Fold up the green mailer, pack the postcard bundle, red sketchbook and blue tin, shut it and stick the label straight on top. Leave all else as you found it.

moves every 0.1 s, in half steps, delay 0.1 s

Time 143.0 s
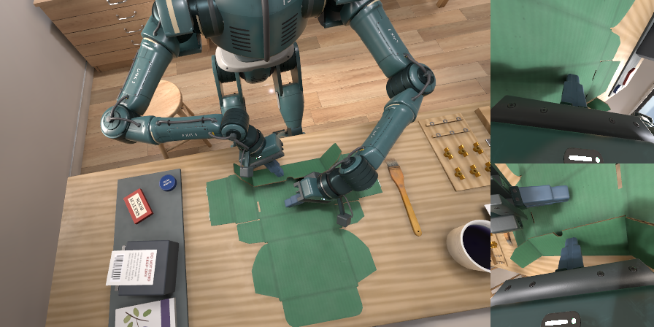C566 R510664310550583474413548485000e409626333 L514667290435575488425434491000e594630356

R484462545519490516500
R474472565521488522500
R445492564520488520500
R419508549517492512500e437484530
R404516529514494505500
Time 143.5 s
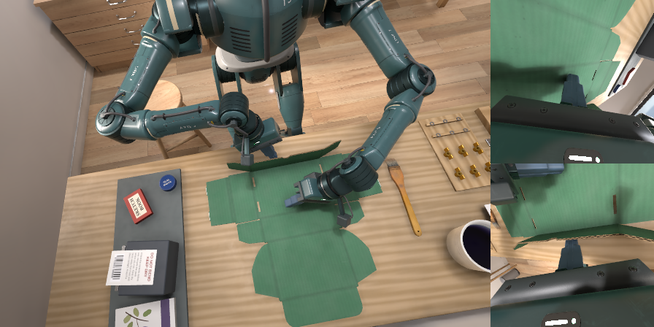C566 R504657322539592491409537484000e409620331 L514667290435575489425434490000e594630356

R408514511510496497500
R416512495508498491500
R424512479506498491500
R447508453502500493500
R472504426
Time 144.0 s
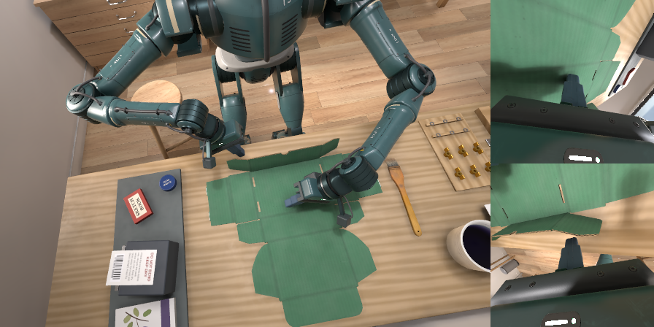C566 R481660325542591500410541484000e387618347 L514667290435575489425434490000e594630356

R506502418
R535504424
R562504443
R576502468e567504447
R582500499e562502456
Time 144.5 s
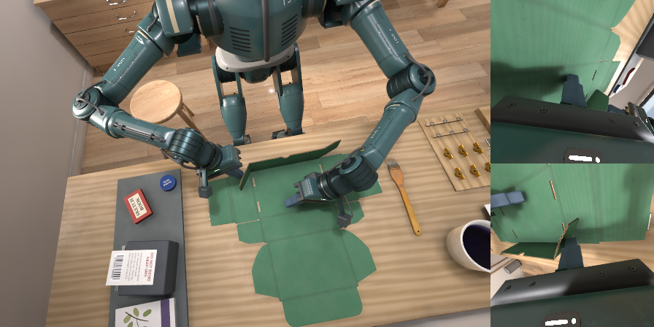C566 R484661308543590501411542485000e394620341 L514667290435575489425434490000e594630356

R576500525e549504468
R557504542
R533504543
R513504528
R501502504
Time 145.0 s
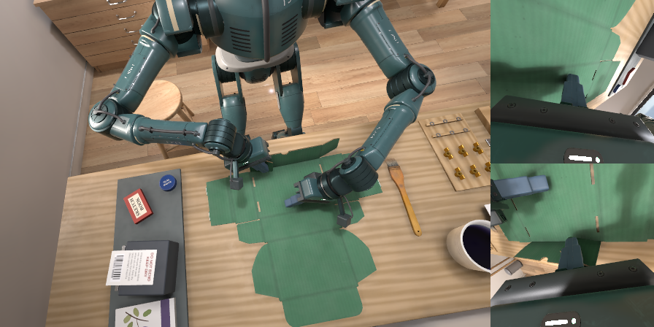C566 R500660314543590500411542485000e405621334 L514667290435575489425434490000e594630356

R485504476503498500500
R463504451503498500510
R434504442501500504508
R414504449500500510517
R415504457500498517500
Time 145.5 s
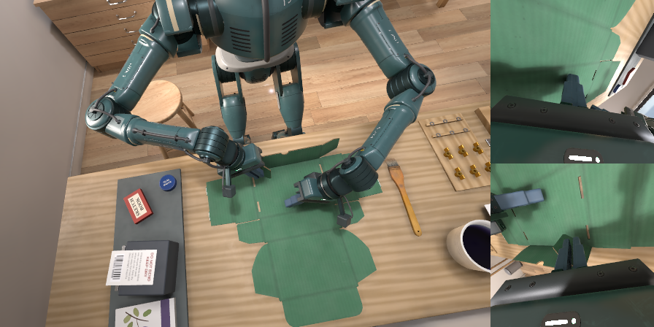C566 R493660307542591500410541485009e401620336 L514667290435575489425434490000e594630356

R425504461501498522523
R434504465502500526500
R434504465500500527519e499474496
R434504465500498527500
R436508465501498524510
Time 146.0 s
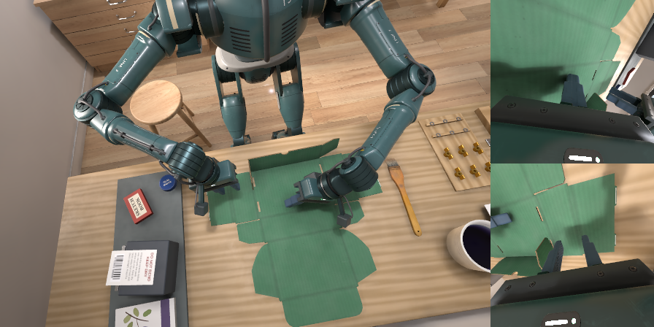C566 R473661298524597501404523484040e397616337 L514667290435575489425434490000e594630356

R451522472500498520500
R468534481500500513500
R486544491500500507500
R496544495
R500530497
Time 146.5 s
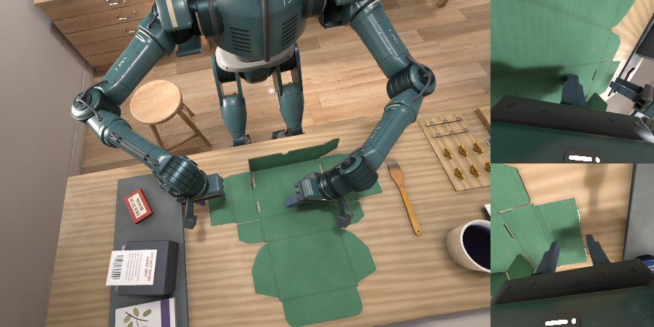C566 R461666293509600501402509483050e397615337 L514667290435575489425434490000e594630356

hold
hold
R515508496
R525504496
R528502497
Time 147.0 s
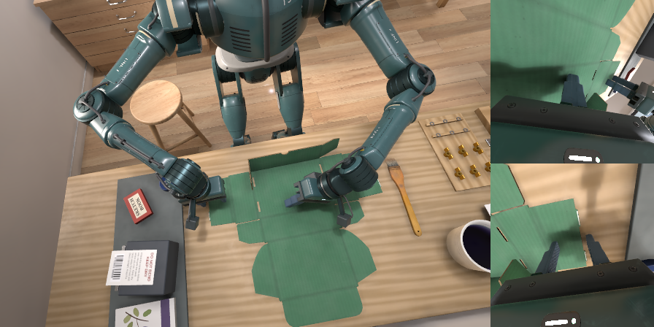C566 R462669293507600501402507483051e398616337 L514667290435575489425434491000e594630356

R519502498
R516498498
R516492498
R519480498
R522472499
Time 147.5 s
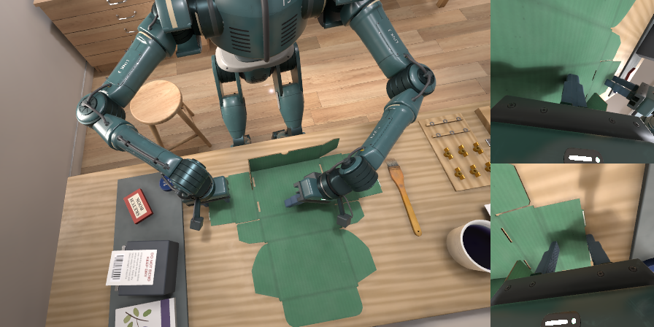C566 R464668293506600501402506484052e400616336 L514667290435575489425434490000e594630356

R527468500
R533466500
R540468503
R548474504
R554484505
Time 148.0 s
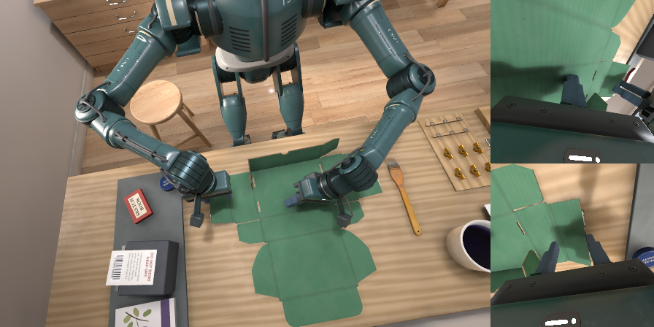C566 R466659293506600501401506484052e402613334 L514667290435575489425434490000e594630356

R551494501
R518504487e503494498
R485510464e491496504
R497518437
R532514423
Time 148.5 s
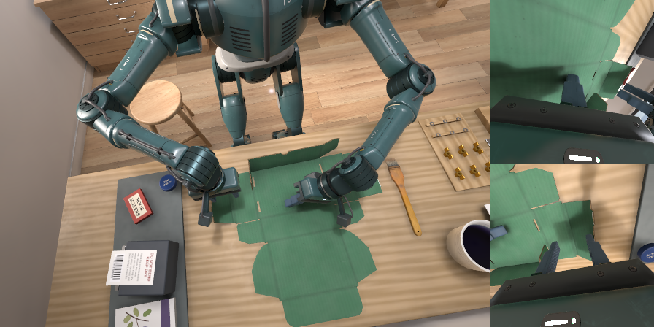C566 R471656291507600501402507483050e406611331 L514667290435575489425434491000e594630356

R556516418
R557520419
R543530440
R528540464
R515548484
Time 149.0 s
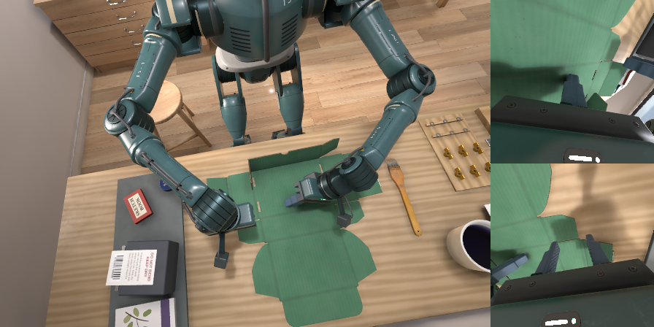C566 R481660273509600502402509483050e424612324 L514667290435575489425434490000e594630356

R514546495
R517532500
R521514502
R518504501
R516502501
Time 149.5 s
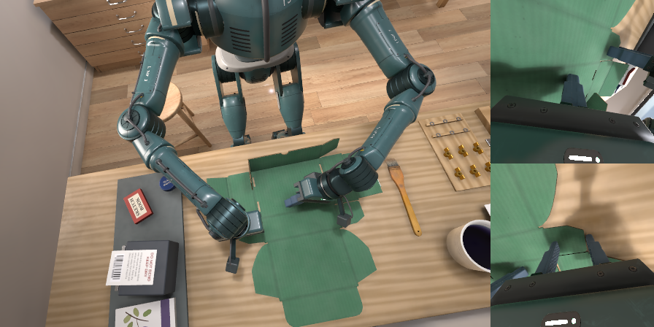C566 R485669271508600501402508483051e429616324 L514667290435575489425434490000e594630356

R516496501
R516488501
R518476501e505482496
R524466502
R534460505502498489500
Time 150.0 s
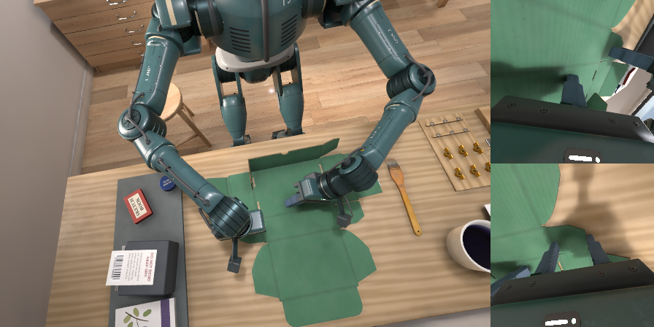C566 R486666271507600501402507484052e429614324 L514667290435575489425434490000e594630356

R544458505502498483500
R553466507505498476500
R562480509505498474500
R567500509502500469500
R570518510496502465500
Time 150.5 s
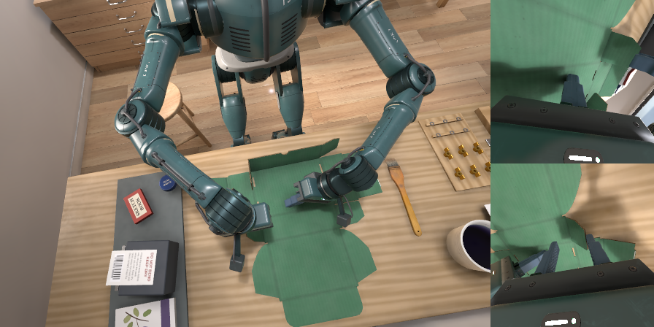C566 R493654273518598503403518484052e431610323 L514667290435576488425434491000e594630356

R564536509495502464500
R553552507495504464500
R538564504496506465500
R538538501495506464500
R530524503497504472500e478534514
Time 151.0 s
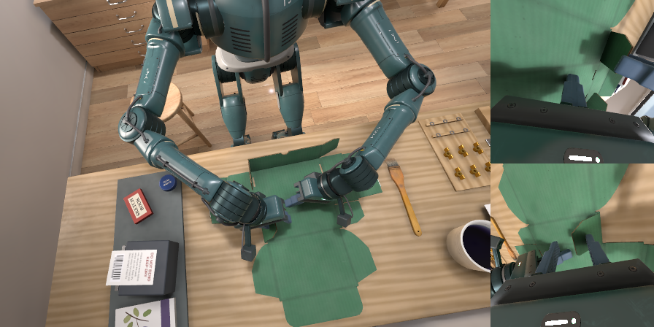C566 R507658275545589496411544485050e426620325 L514667290435575489425434490000e594630356

R521528502499502478500e486526511
R510522500500500487500
hold
hold
R490486497502498513500 L503518508
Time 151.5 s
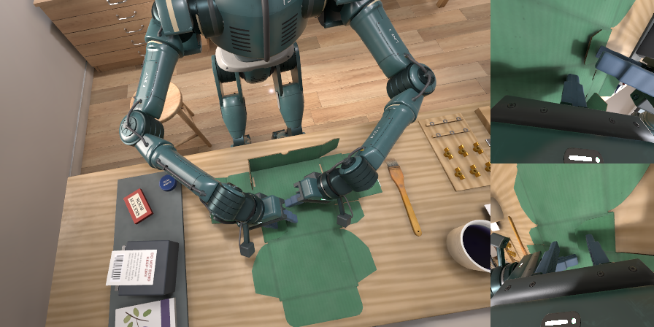C566 R511662276558581494419557486050e423626328 L514667290435575489425434490000e594630356

R476470498504496525495 L506492511
R462466509506496531500 L522466526504500489500
R459478526506496528483 L540444540500498487500
R477492540506496515500 L555442553499498486500
R501502547506496501483 L564452562499498486500
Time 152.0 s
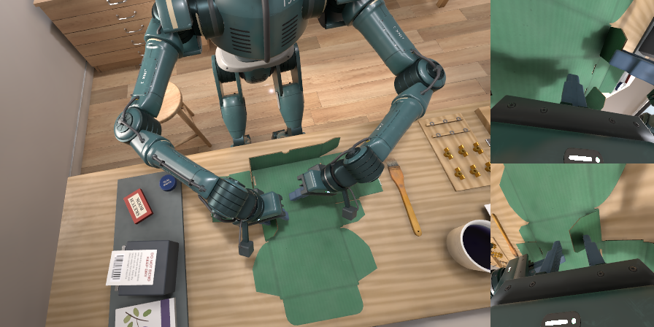C566 R505656278542591498410541485037e424618325 L518660294440579490421439489000e599626358

R519510551505498494500 L569456565498498484500
R530512553504500489485 L569456568498498484500
R552520556505498486500 L564460572499498486500
R571530557505498486487e518528501 L559468578500498487500
R579540555506498485500e527528500 L548480587502498489500
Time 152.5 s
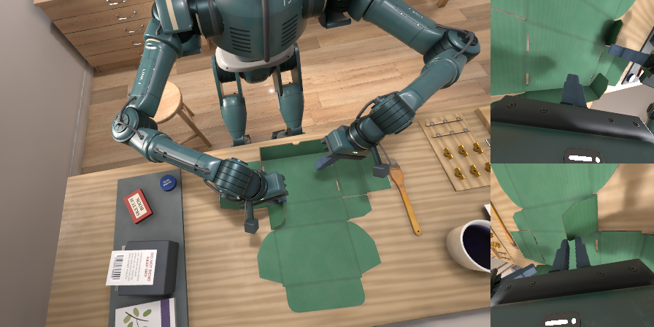C566 R510658291547588502413547485008e421622327 L535648312452587486414450488000e615617370

R569536545505500486500e527532502 L536488598501500492500
R536536528 L530500600502502493500
R506534508500500497500 L529516591
R492534499 L525544564502500496500
R489532498 L523566530
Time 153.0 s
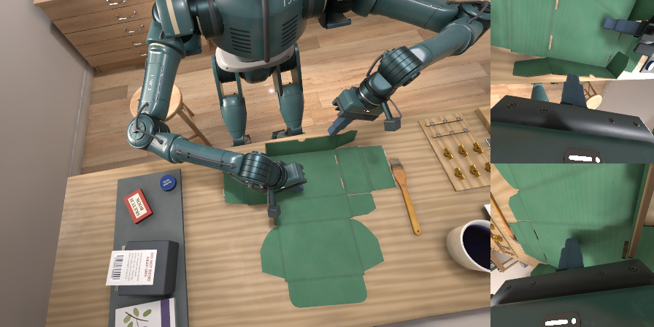C566 R524668301554584506417554486000e426629328 L546647336458590487411457487000e626613389

R488534497501500502500 L518566487
L517550452e492514486
L522528433e491504474
L528514424e489502468
L515516411500498500500e477516452
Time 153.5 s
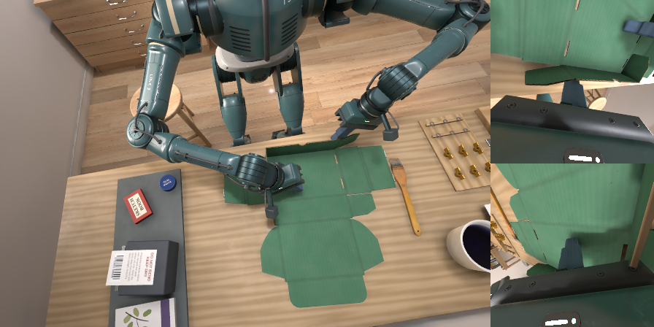C566 R523668301557582505419557486000e424630329 L550658333459590487410458488000e627616391

L486516408e466518435
L453506421
L426504435
L404504462
L393502488
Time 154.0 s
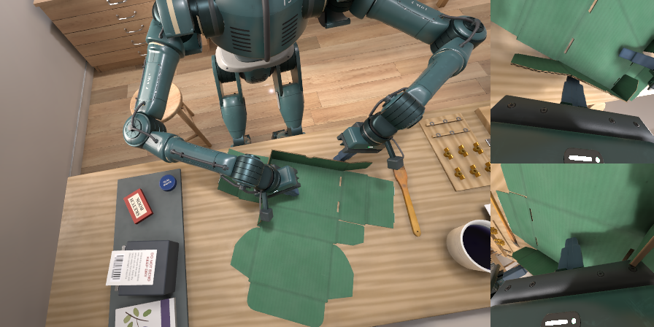C566 R520668297555584501417555486000e422629329 L548660317462592489409461486000e620618377

L400502507
L425502517
L453502511
L482502499
L515500476
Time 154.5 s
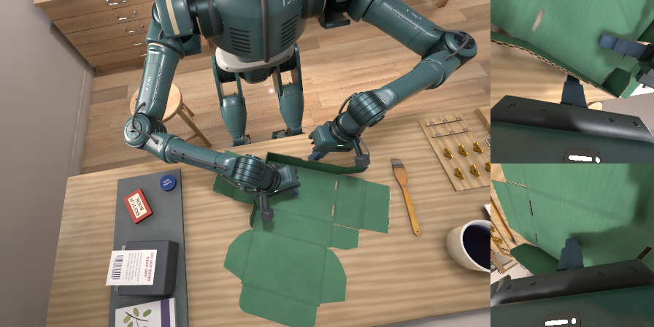C566 R520668298555584503417554486000e423630329 L532660320461591488410460487000e614620370

L544500459500500503510
L582500456499498498508
L604500465500498493518
L602500476501498484500
L583500487506500478520
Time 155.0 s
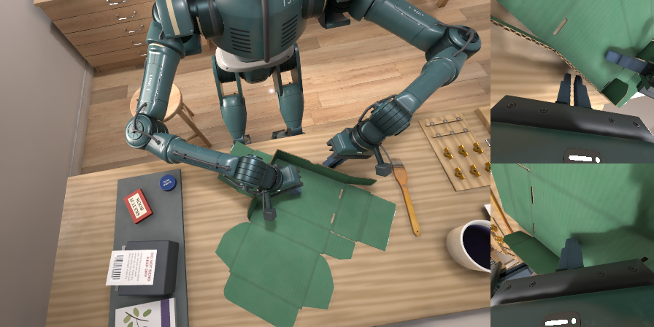C566 R522668299556583503418556486000e424630329 L546660314462592489409460487012e618619374

L576502491508500474500
L576502491508500474518
L576502491509500476500
L570504490509502478509
L554518492507502482500
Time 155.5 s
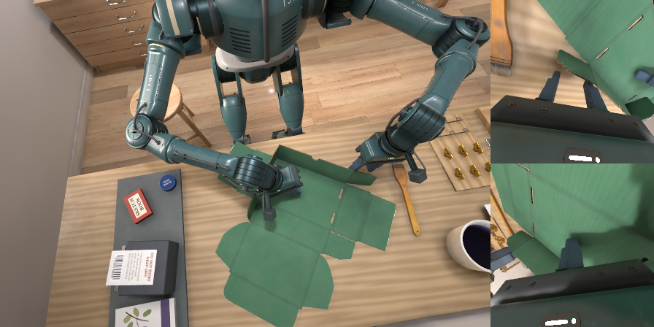C566 R522668299556582503419556486000e424630329 L567660311482598495403481485045e619615375

L536534495505500486500
L518544497
L509552498e500512503
L505548496e498510501
L499522496e498502497
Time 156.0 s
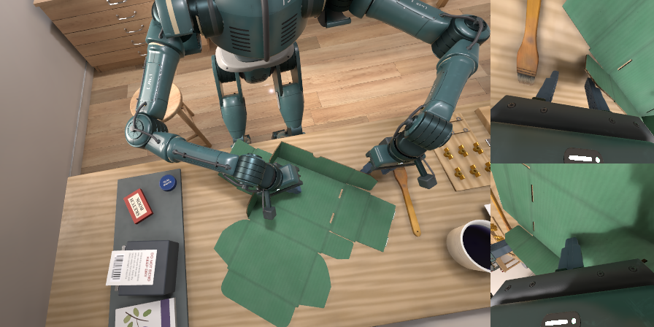C566 R522668299556582503419556486000e424630329 L575667310490600498401490486050e619615376

hold
hold
hold
R499512508 L500486497500502503460
R500494507 L500458497
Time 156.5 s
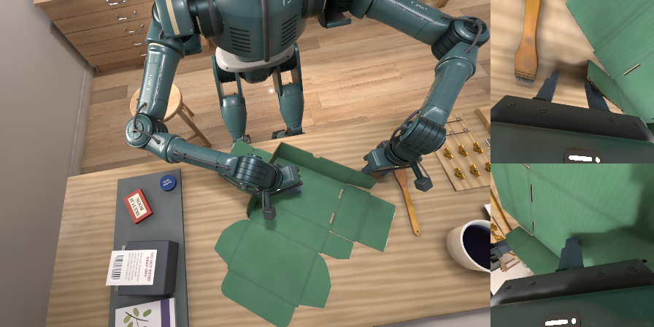C566 R522668299557582503419556486000e424630329 L575668310492600499401492485050e619615375

R507482502 L495430494498500504500
R516474491 L489420488499496506461
R529480476 L475426466500492510500
R539494468 L461442445501490512500
R528510477 L451480429500492510500
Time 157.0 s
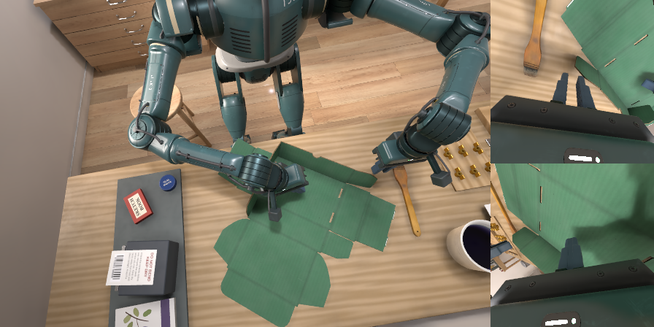C566 R525664298554584506417555486000e428628327 L573652307488599498402488483012e617610372

R510522487 L448518424499494506500
R499528496 L448544424
R496526501 L452552426
R494516502 L461554439
L471552454
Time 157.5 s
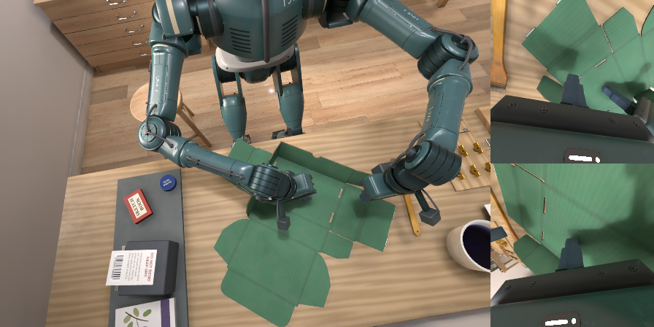C566 R529668295555583506418555486000e433629327 L560655288483599498404483478000e601611356

R496514501 L487548472
L496540488
L502536496
L503534498
R494514505 L502520503
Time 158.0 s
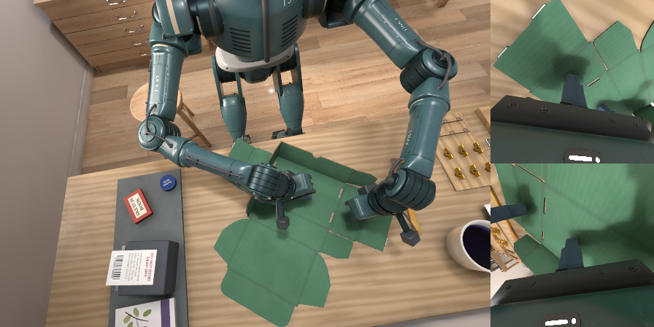C566 R529668295555583505418556486000e433629327 L556666281483599498404483479000e594615352

R490514507 L501512514
R486514511 L500512527
R482514513 L500512540
R480516513e480498503 L499514548
R478516514 L497514555
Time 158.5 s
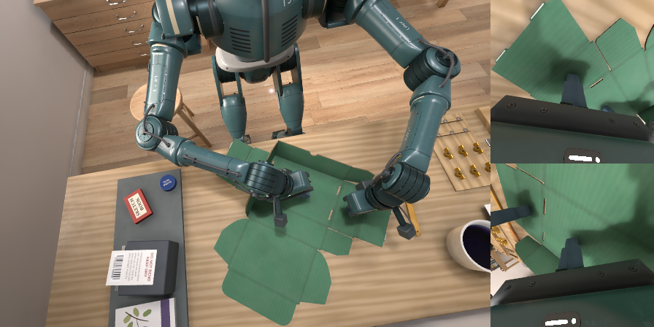C566 R527668296556583505418556486000e430630327 L556667285483598496404482479000e598616355

R476516515 L492514559
R476516515 L489514558
R476516515 L486514558
R475516514 L485514559
R477516512 L484514555
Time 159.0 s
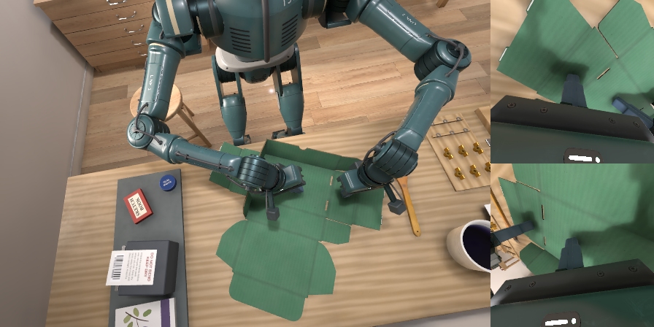C566 R523668300556583505418556485000e425630328 L554667297483598495404483479000e606617361

R478516511 L483514548
R483516508 L486514538
R486514505 L488514531
hold
R493514500
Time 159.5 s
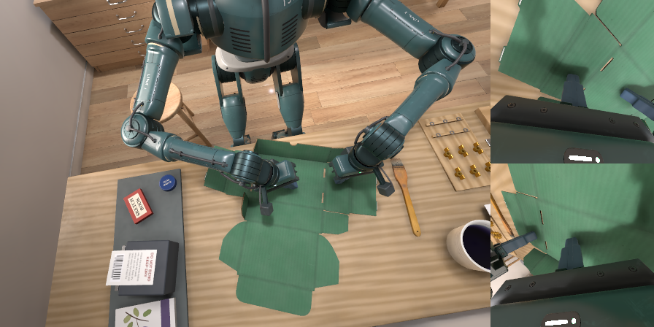C566 R520668303556583506418556485000e421630329 L550667307483598495404483479000e610618365

L497512510
hold
hold
L498516507
L498520507
R496514498 L498520511
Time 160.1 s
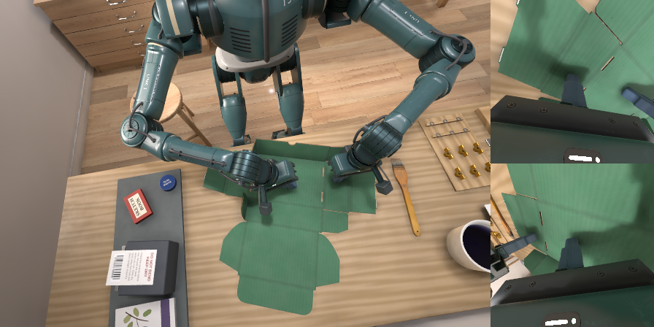C566 R519668303555583506418556486000e420630330 L550668307483598496404483479000e610618365

R498514497 L496522515
R498514494 L494522525
R497514492 L491522532
R498514491 L489522536
R499514488 L488524537508502501500
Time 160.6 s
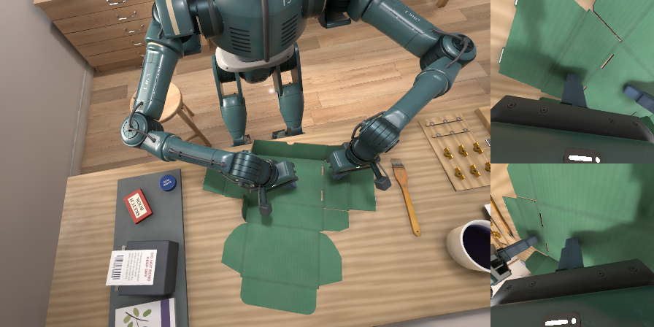C566 R519668303555583506418556486000e421630329 L549668309483598494404483479000e611618366

R500514487 L486524538
L486524535
R500516490 L486524531
L488522527
hold
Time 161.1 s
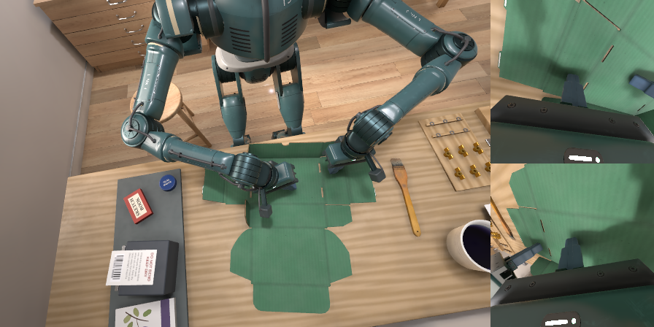C566 R519668302555583507418555486000e421630329 L547668314484599494404483479000e612619368

R501514494
L494522515
hold
R501514494 L492516513
R498522497 L494492512
R494530499 L496462508
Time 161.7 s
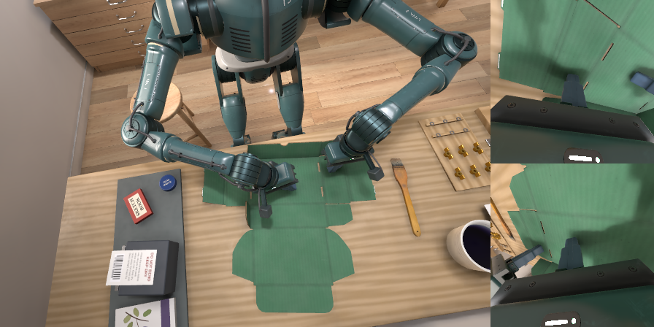C566 R519668302555583506418555486000e421630329 L547668315484599495404483479000e612619368

R492536499 L502430499
R488542501 L502414499501502502500
R488542501 L503422518499506508500
L505436539496512515500
L506460561493518520500e547492559
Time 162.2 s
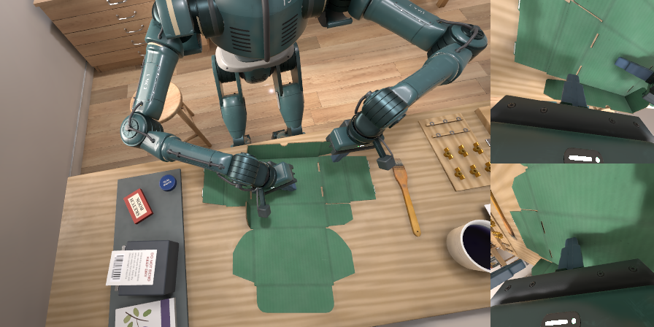C566 R519668301557582505420557485000e420631330 L547651318481598497404481481000e613612368

L503482573491520524500e553500577
L506502578491520524500
L510514573492520523500
L515540549495514516500
L517564520
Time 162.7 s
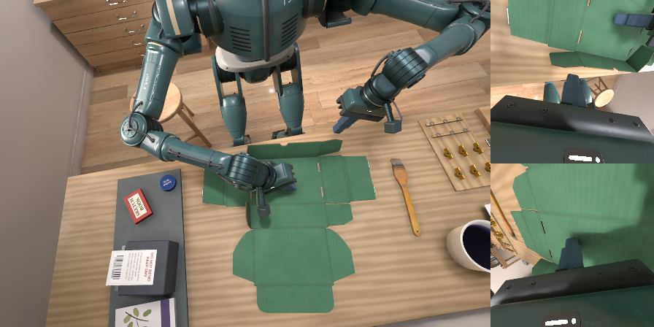C566 R519668301558582505420558485000e420631330 L549647337461592494408461500000e626613388

L513566480
L508550451
L511528429
L513512420
L496504418
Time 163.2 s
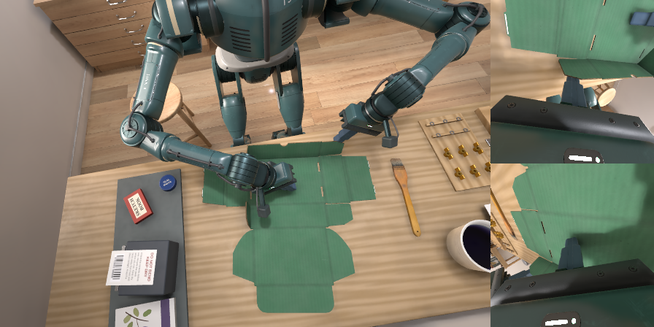C566 R519668301558582505420558485000e420631330 L552659332458590494409458502000e626618389

L472502426
L445502444
L428500464e460502440
L422502493e469498456
L426502515
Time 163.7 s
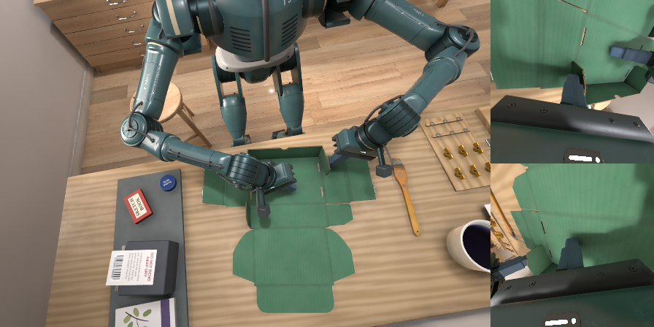C566 R519668301558582505420558485000e420631330 L543660316458591494409458502000e616620373

L444502532
L462502533
L482502523
L498502504
L519502476
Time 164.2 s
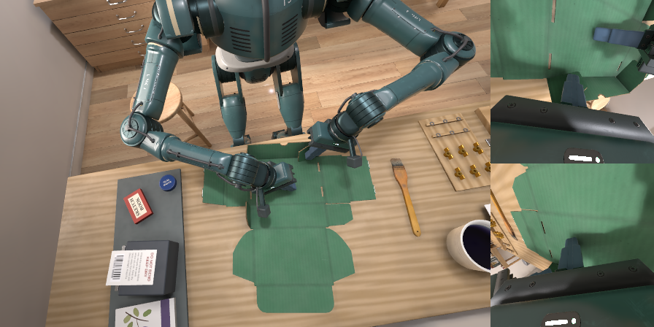C566 R519668301558582505420558485000e420631330 L530659323458591494409458502000e613620369

L542504453500500500510
L572504453502500496508
L592502463503502490515
L593502470504502485500
L581504474504502479522
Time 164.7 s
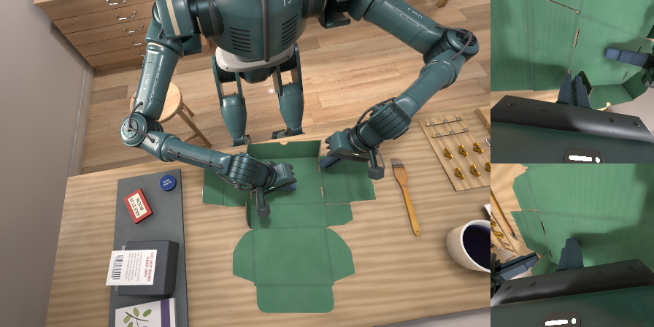C566 R519668301558582505420558485000e420631330 L544660314461592495408461503009e616619372

L572504476504500475500
L571504474505500474518
L572504476505502474500
L568506477504502475510
L554520482503500480500
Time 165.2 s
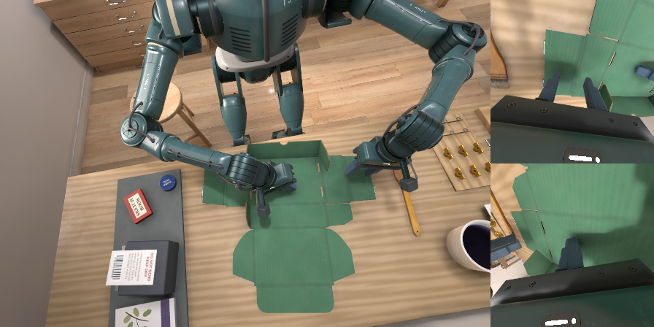C566 R519668301558582505420558485000e420631330 L564660308481598498402481503045e616615371

L535534486503500488500
L517544492502500493500
L505544496
L499530498
hold
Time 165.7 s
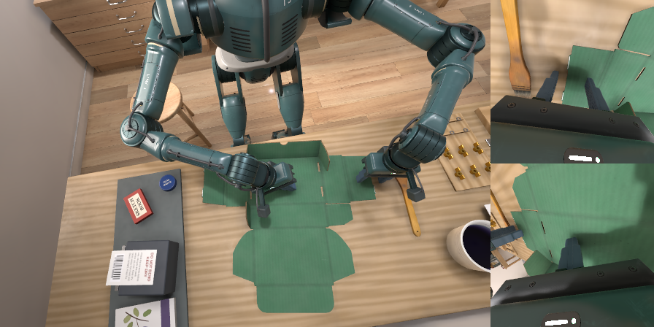C566 R519668301558582505420558485000e420631330 L572668306491600500400491502050e615616370

hold
R493544500 L480506507501498502500
R496544501 L462502516501496502500
R498544501 L462502513
L481500502
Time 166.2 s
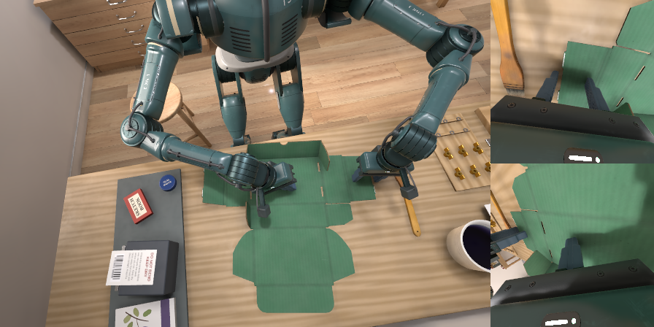C566 R519668301557582505420557485000e420631330 L568668308492600499400492501050e615616370

L483496500
L483490500
L483482500
L480476500
L473470500
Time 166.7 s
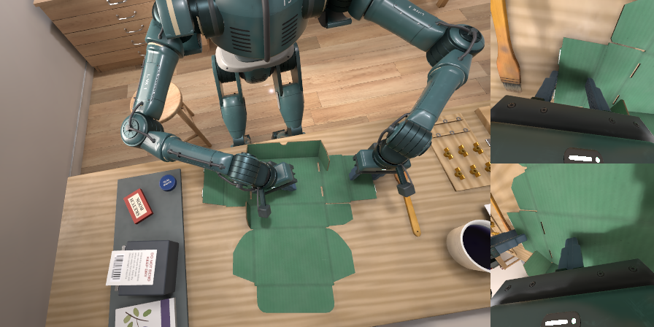C566 R519668301557582505419557485000e420631330 L568666308494600499400494500052e614615369

L468468501
L460472500
L454478499
L447486500
L452496499
